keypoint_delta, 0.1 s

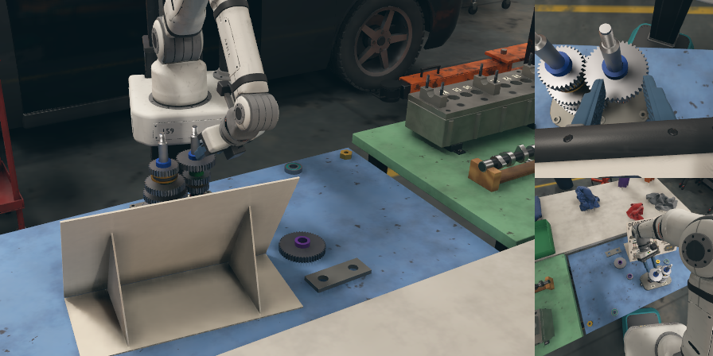R -112 718 1421, -45 67 59, 79 -1 61, 41. Base. Camera 902, 1 48 88, 100 -2 0

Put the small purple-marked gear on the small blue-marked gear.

R551516484494501496504501503 B500500500
